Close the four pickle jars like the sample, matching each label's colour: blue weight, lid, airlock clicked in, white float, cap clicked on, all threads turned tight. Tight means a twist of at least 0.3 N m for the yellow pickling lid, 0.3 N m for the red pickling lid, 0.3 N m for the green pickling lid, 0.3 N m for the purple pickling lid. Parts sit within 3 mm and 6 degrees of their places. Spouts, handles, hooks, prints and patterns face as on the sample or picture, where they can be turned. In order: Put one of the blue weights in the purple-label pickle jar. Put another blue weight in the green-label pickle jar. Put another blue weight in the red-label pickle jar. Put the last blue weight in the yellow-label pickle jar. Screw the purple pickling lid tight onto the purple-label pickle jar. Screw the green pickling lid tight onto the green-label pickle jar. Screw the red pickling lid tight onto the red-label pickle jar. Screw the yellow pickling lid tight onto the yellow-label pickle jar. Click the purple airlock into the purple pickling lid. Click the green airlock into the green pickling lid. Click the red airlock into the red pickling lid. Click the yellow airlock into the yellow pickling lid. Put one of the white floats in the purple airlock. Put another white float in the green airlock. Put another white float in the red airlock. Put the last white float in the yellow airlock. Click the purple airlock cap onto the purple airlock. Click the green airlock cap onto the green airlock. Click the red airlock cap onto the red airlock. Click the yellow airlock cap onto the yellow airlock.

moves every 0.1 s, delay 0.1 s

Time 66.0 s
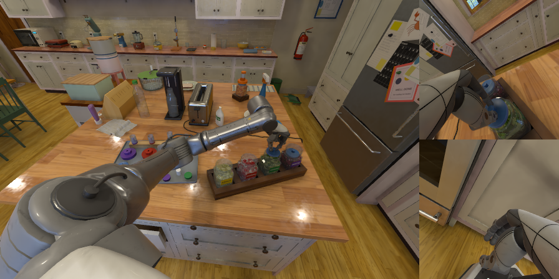C540 R555783167500600500478500402030t515528634i525574635m506574635r489574631e569650186 L572628383500600500402500479003t516463634i517437635m507452568r489453560e469602350 E535540

L499514499t500487496
L499513499t500487496
L499514499t499487496
L499511499t499487496
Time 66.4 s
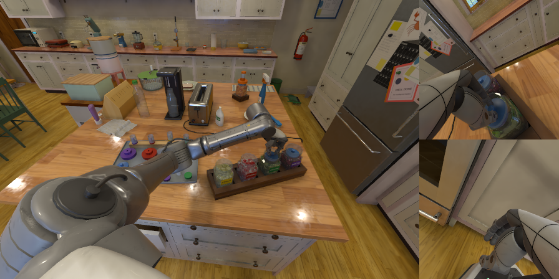C540 R555783167500600500478500403030t515528634i525574635m506574635r489574631e569650186 L572635383500600500402500479003t516463634i517437635m507452568r489453560e468606349 E535540

Lt499487496
Lt499487496
Lt499487496
Lt499487496
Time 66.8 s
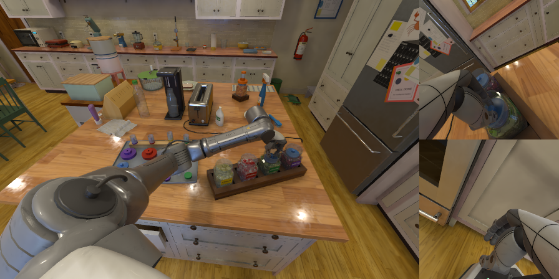C540 R555783167500600500478500403030t515528634i525574635m506574635r489574631e569650186 L571637383500600500402500479003t516463634i517437635m507452568r489453560e468607348 E535540

L500499499t499487496
L501499500t499487496
Lt499487496
Lt499487496
Lt499487496
Lt499487496
Lt499487496
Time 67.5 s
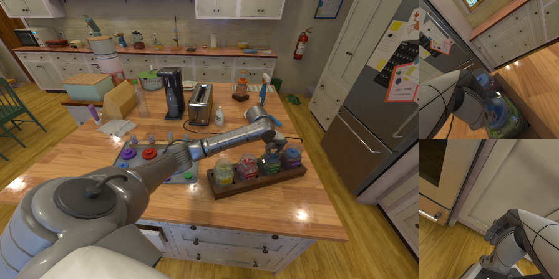C540 R555783167500600500478500403030t515528634i525574635m506574635r489574631e569650186 L572637384500600500402500479003t516463634i517437635m507452568r489453560e468607348 E535540

Lt499493498i501507498
Lt500499500i500501500
Lt500501500i500499500
hold
Lt500501500i500499500
Li500499500
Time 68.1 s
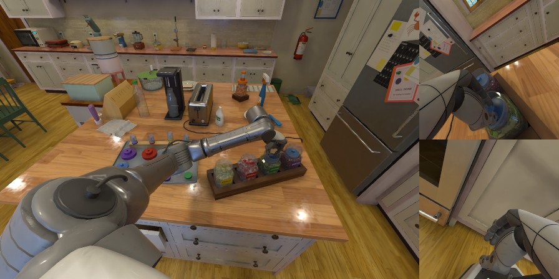C540 R555783167500600500478500403030t515528634i525574635m506574635r489574631e569650186 L572637384500600500402500479006t516465634i517435636m507452568r489453560e468607348 E535540

Lt500502500i500498500
hold
Lt500501500m500500501r500501501
Li499498500m500501505r500502505
L499498499m500501504r500503507
L499495499m500501508r500503507
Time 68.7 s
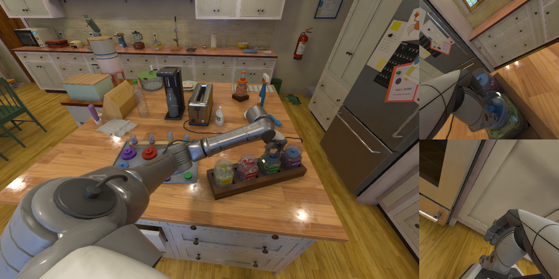C540 R555783167500600500478500403030t515528634i525574635m506574635r489574631e569650186 L572637384500600500402500479009t516467634i517433636m507452569r489454562e468607348 E535540

L499490499m500500505r500501506
L499484499m499499505
L499478499m499500502
L499471499m500500502r500500501
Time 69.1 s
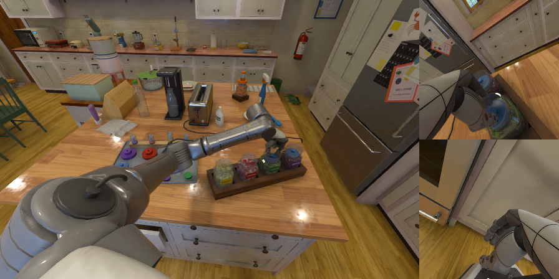C540 R555783167500600500478500403030t515528634i525574635m506574635r489574631e569650186 L572634384500600500402500479009t516467634i516432636m507453576r489457570e468605349 E535540

L499473499m500500502
L499484500m500500502
Lm500500502
hold
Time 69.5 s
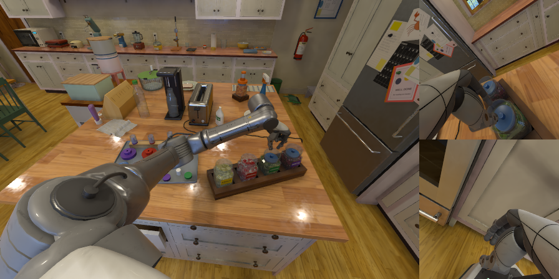C540 R555783167500600500478500403030t515528634i525574635m506574635r489574631e569650187 L572625384500600500402500479009t516467634i516432636m507453579r489457571e469601351 E535540

hold
L474496500500495499500t500503500i500497500
L448494502500490499500
L431494504500487500500
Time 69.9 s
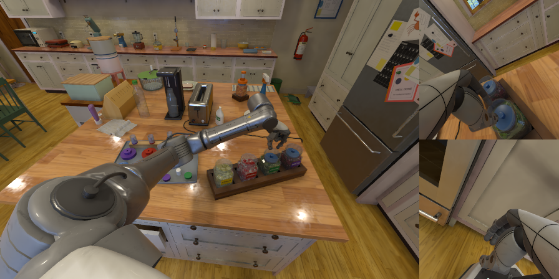C540 R554783167500600500478500403030t515528634i525574635m506574635r489574631e569650186 L569624384500600500403500477009t516468634i516431636m507453580r489457571e466602351 E535540

L430495504500487500500
L432497504500487500500
L433499503499487501500
L433499503499487501500
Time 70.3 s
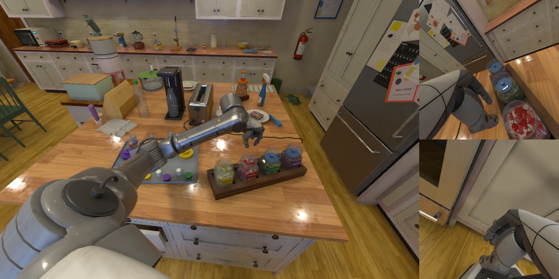C540 R555783167500600500478500403030t515528634i525574635m506574635r489574631e570650186 L542622385501600501408502460013t515470634i516429636m507453580r489457571e442606348 E535540

L433499503499487501500e446501482
L432500503500487501500e447500479
L432500504500487501500e448497477
L432501504500487501500e449494474
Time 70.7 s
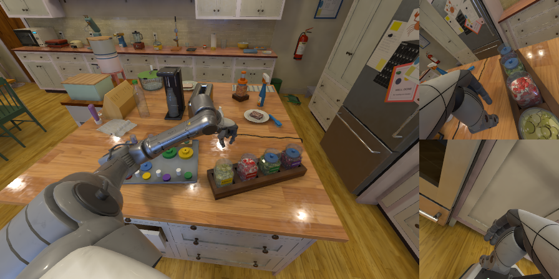C540 R555783167500600500478500402030t515528634i525574635m506574635r489574631e570650186 L515622387501600500417501444013t515470634i516429636m507453580r489457571e420607340 E535540

L432503503499487501500e451494470
L434508503499487501500
L435512503500487501500
L435515503500487501500
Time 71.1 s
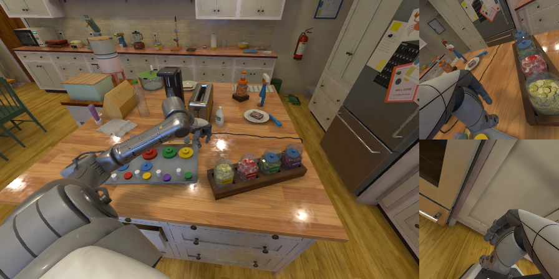C540 R555783168500600500478500403030t515528634i525574635m506574635r489574631e570650187 L489624389501600500429501430013t515470634i516429636m507453580r489457571e400605328 E535540

L435516502500487501500
L436516502500487501500
L436517502500487501500
L436517503500487501500e480503463
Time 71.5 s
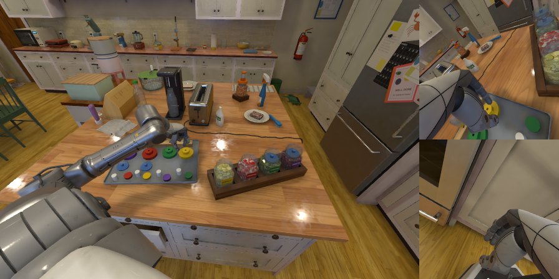C540 R556783168500600500478500403030t515528634i525574635m506574635r489574631e570650187 L462631390501600500443501418013t515470634i516429636m507453580r489457571e385605312 E535540

L436516503500487501500
L437516503500487501500
L439516502500488501500
L445514502500489501500
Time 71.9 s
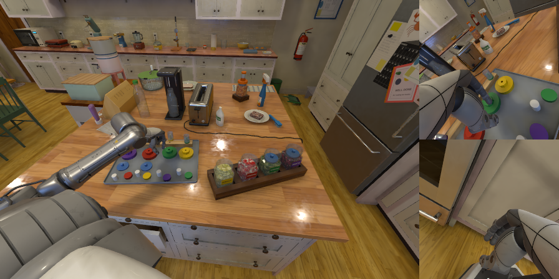C540 R556783168500600500478500403030t515528634i525574635m506574635r489574631e570650187 L436638392501600500458500409013t515470634i516429636m507453580r489457571e378605297 E535540

L453511501500491501500
L465508501501494501500
L476506500
L488503500
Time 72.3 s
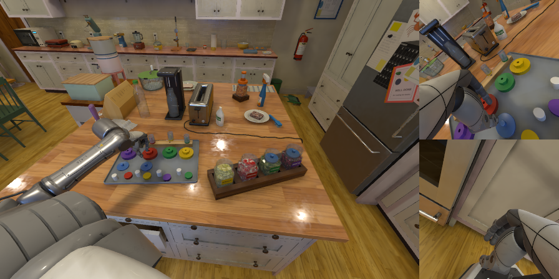C540 R556783168500600500478500403030t515528634i525574635m506574635r489574631e571650187 L417643393501600500470500405013t515470634i516429636m507453580r489457571e375605289 E535540

hold
hold
hold
hold
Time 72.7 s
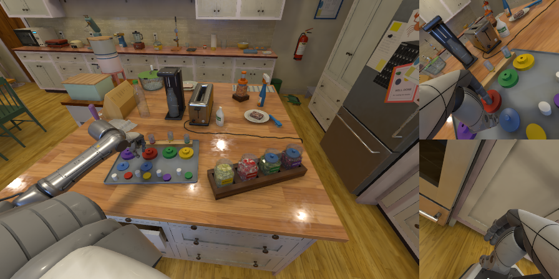C540 R556783168500600500478500403030t515528634i525574635m506574635r489574631e570650187 L413644393501600500471500404013t515470634i516429636m507453580r489457571e374605288 E535540

hold
L502498498
hold
hold
hold
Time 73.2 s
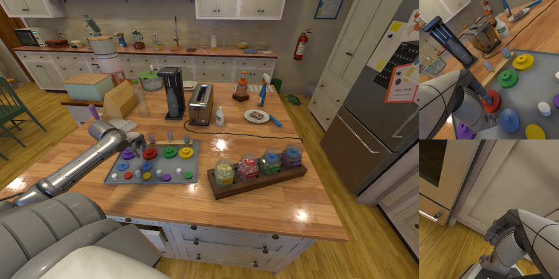C540 R556783168500600500478500403030t515528634i525574635m506574635r489574631e571650187 L414644393500600500470500404013t515470634i516429636m507453580r489457571e374605288 E535540

L501519500
L501538500500501501500
L501544499
L501536499
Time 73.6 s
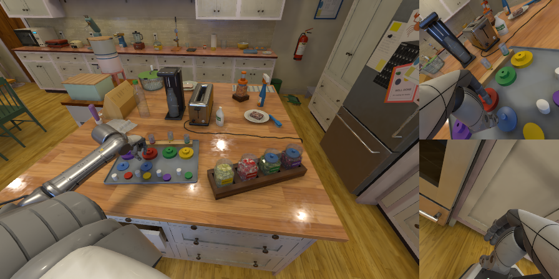C540 R556783168500600500478500403030t515528634i525574635m506574635r489574631e570650187 L414651393500600500470500405013t515470634i516429636m507453580r489457571e376608287 E535540

L501527499500500500500
L500518499
L501509499
hold
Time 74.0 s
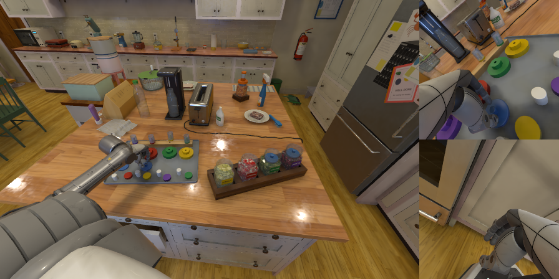C540 R556783168500600500478500402030t515528634i525574635m506574635r489574631e570650187 L414664393500600499470499405013t515470634i516429636m507453580r489457571e379613286 E535540

hold
L500498498
Lt500497500i500503500
Lt501494500i500506500
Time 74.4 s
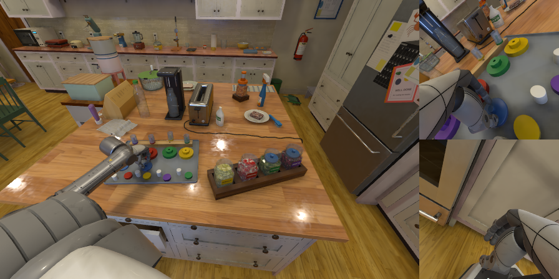C540 R556783168500600500478500403030t515528634i525574635m506574635r489574631e570650187 L414664393500600499470499405013t515470634i516429636m507453580r489457571e380614286 E535540

Li500506500
Lt501495500i501506500
Lt501496500i501507500
Lt500500499i500503499
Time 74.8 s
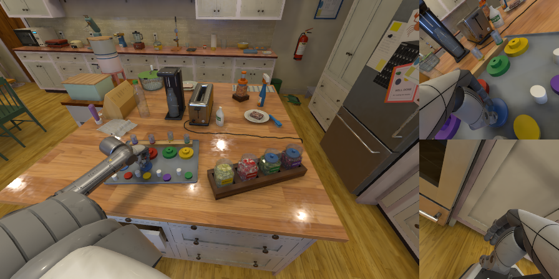C540 R556783168500600500478500403030t515528634i525574635m506574635r489574631e570650187 L414664393500600500470499405004t516464635i517435636m507453580r489457571e380614286 E535540

Lt501494498i501507497m500500499r500500499
Lt501488496i502511495m500500496r500500497
L500497499t501484495i502513495
L501488499t501485496m500500497r500500497
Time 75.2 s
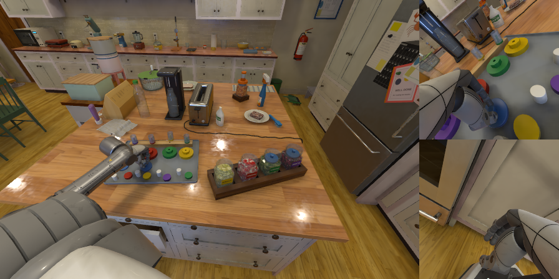C540 R556783168500600500478500403030t515528634i525574635m506574635r489574631e570650187 L414664393500600499470499405003t516464634i517437635m507453578r489457569e380614286 E535540

L502477499t501486496m500500497r500500497
L509465498500503500500t501486496m500500497r500500497
L520458497500506500500t501486496m500500497r500500497
L537459496500510500500t501486496m500500497r500499497
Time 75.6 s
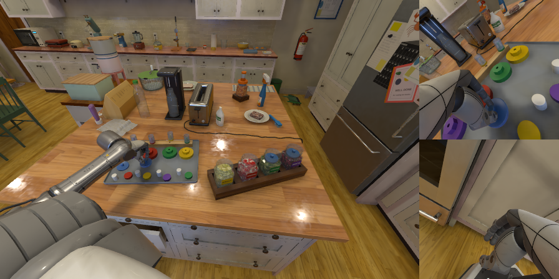C540 R556783168500600500478500402030t515528634i525574635m506574635r489574631e571650187 L416655393500600500467500406003t516464634i517437635m507452574r489456565e378611287 E535540

L552465495500512500500t501486496m500500497r500499497
L560470494500513500500t501486496m500500497r500499497
L562472494500513500500t501486496m500500497r500499498
L563473493499513499500t501486496m500500497
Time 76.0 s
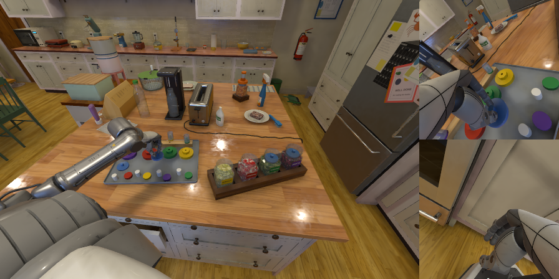C540 R556783168500600500478500403030t515528634i525574635m506574635r489574631e570650187 L437641391499600500452500412003t516463634i517437635m507452571r489455562e377605295 E535540

L562473492499514499500t501486496m500499498r500498499e516497536
L562472492500514499500t501486496m500499498
L563472491500513499500t501486495
L563472491500513499500t501486495
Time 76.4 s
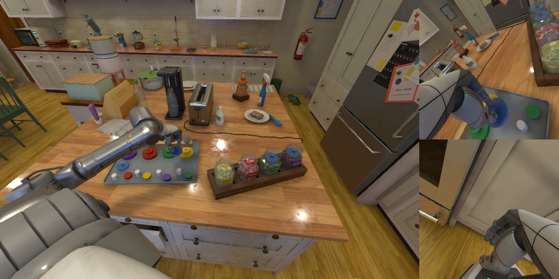C540 R556783168500600500478500402030t515528634i525574635m506574635r489574631e571650186 L462630389499600500437499423003t516463634i517437635m507451568r489453560e383603310 E535540

L562473490500514499500
L563474490500514499500t501486496
L563475489500513499500t501486496
L564477488500513499500t501486496e546499538
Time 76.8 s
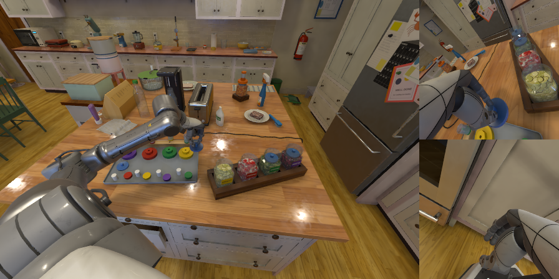C540 R556783168500600500478500402030t515528634i525574635m506574635r489574631e571650186 L487620385499600500423499436003t516463634i517437635m507451567r489453560e394600327 E535540

L565479488500513499500t501486496e550501536
L565480487500514499500t501486496e554500534
L565480487500513499500t501486496
L564479486500513499500t501486495
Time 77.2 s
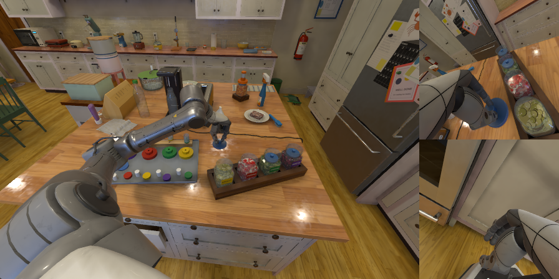C540 R555783168500600500478500402030t515528634i525574635m506574635r489574631e571650186 L513612381499600500413499451003t516463634i517437635m507451567r489453560e414599342 E535540

L562481485500513499500
L556485486500512499500
L546491489500509499500
L530501492500505499500
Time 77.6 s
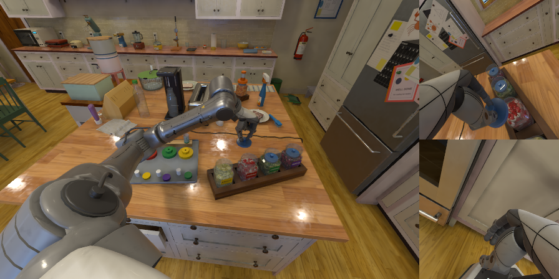C540 R555783167500600500478500402030t515528634i525574635m506574635r489574631e570650186 L537606376499600500406499467003t516463634i517437635m507451567r489453560e435597352 E535540

L515510496
L504509498
L500504499
hold
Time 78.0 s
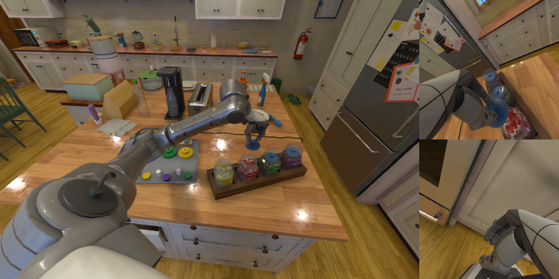C540 R555783167500600500478500402030t515528634i525574635m506574635r489574631e570650186 L543608375499600500405499469003t516463634i517437635m507451567r489453560e443598353 E535540

hold
hold
hold
L498499499
hold
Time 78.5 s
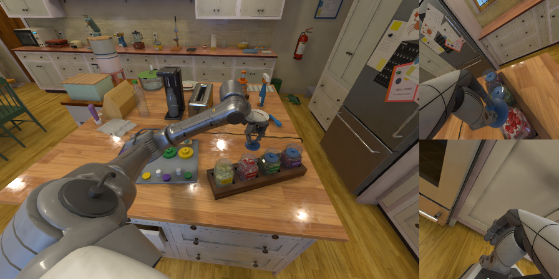C540 R555783167500600500478500402030t515528634i525574635m506574635r489574631e570650186 L543609375500600500405500469003t516463634i517437635m507451567r489453560e443598353 E535540

hold
hold
L500519499
L500539499
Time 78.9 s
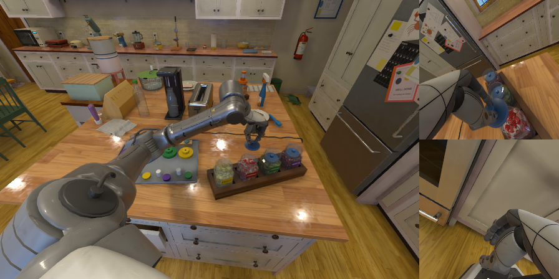C540 R555783167500600500478500402030t515528634i525574635m506574635r489574631e570650186 L543609375500600500405500469003t516463634i517437635m507451567r489453560e442598353 E535540

L500546499
L500539499
L500529498
L499521498
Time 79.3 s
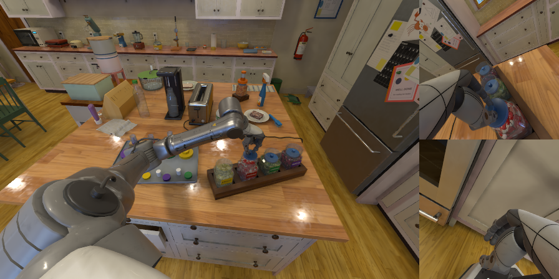C540 R555783167500600500478500402030t515528634i525574635m506574635r489574631e571650186 L543625375500600500405500469003t516463634i517437635m507451567r489453560e440606348 E535540

L499516499
L499514499
L500513499
L500512499
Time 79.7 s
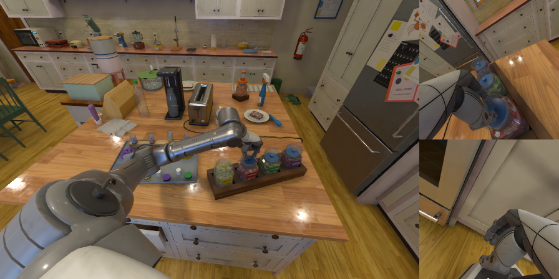C540 R555783168500600500478500402030t515528634i525574635m506574635r489574631e570650186 L543633375500600500405500469003t516463634i517437635m507451567r489453560e439610345 E535540

L500508499
hold
hold
hold
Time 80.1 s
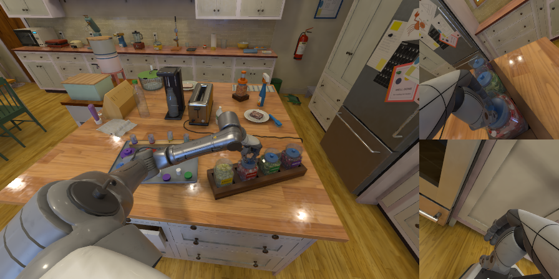C540 R555783168500600500478500402030t515528634i525574635m506574635r489574631e570650186 L543637375500600500405500469003t516463634i517437635m507451567r489453560e439612344 E535540

Lt501493498i501507498
Lt500499500i500501500
Lt500501500i500499500
hold
Lt500501500i500499500
hold
Lt500501500i500499500
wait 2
Li500499500m500500502r500502503
L499498498i500498500m500502508r500503507
L500495498m500501505r500503507
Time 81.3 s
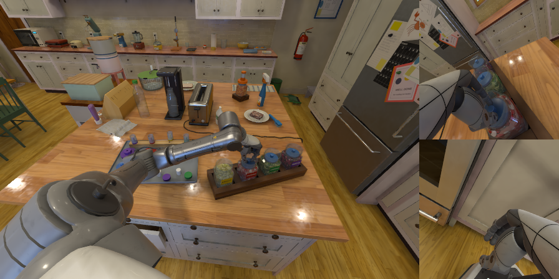C540 R555783168500600500478500402030t515528634i525574635m506574635r489574631e570650186 L543637375500600500405500469007t516466634i517434636m507451568r489454561e439612344 E535540

L500490499t500501500i499499500m499501508r500501506
L500484499m499500506r500500504
L499477499r500500503
L499470499r500500502
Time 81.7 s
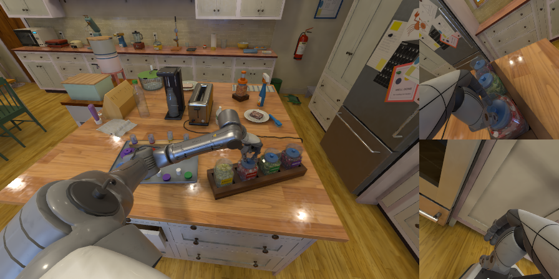C540 R555783168500600500478500402030t515528634i525574635m506574635r489574631e570650186 L543634375500600500405500469008t516467634i516432636m507453577r489456569e439610345 E535540

L500473499m500500502
L500485499
hold
hold
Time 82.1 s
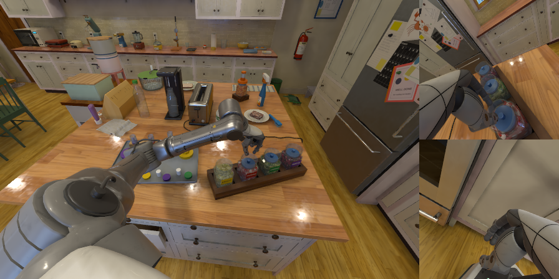C540 R555783168500600500478500403030t515528634i525574635m506574635r489574631e570650186 L543624375500600500405500469008t516467634i516432636m507453580r489456571e440606348 E535540

hold
L473496505500494500500t500503500i500497500e480502494
L448493511500488500500
L433492513500484500500i500497500
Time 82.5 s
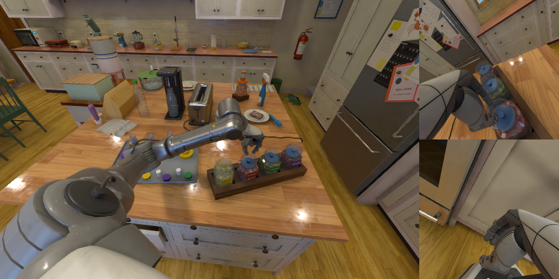C540 R555783167500600500478500403030t515528634i525574635m506574635r489574631e570650186 L540624376500600500406500467009t516467634i516432636m507453580r489456571e437606347 E535540

L431494513500484500500
L433497513500484500500t500501500
L434498512500484500500
L434499511500484501500
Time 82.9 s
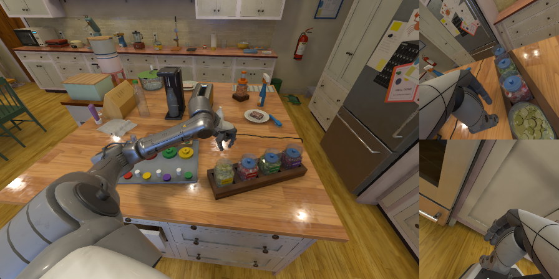C540 R555783167500600500478500403030t515528634i525574635m506574635r489574631e571650186 L513622381501600500415500447012t515470634i517429636m507453581r489456571e415604340 E535540

L433500510500484501500e454492470
L433502510500484501500e457494467
L433505509500484501500e460495465
L434509508500484501500
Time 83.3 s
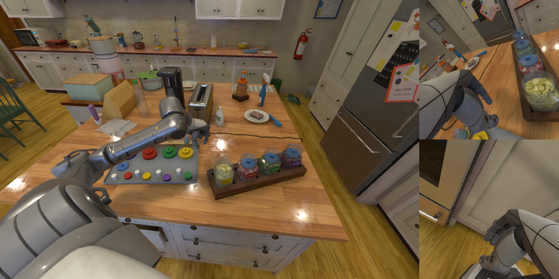C540 R555783168500600500478500403030t515528634i525574635m506574635r489574631e570650187 L486623386501600500429500429013t515470634i517429636m507453581r489456571e396602327 E535540

L434512507500483501500
L434513507500483501500
L434513506500484501500
L434513505501484501500
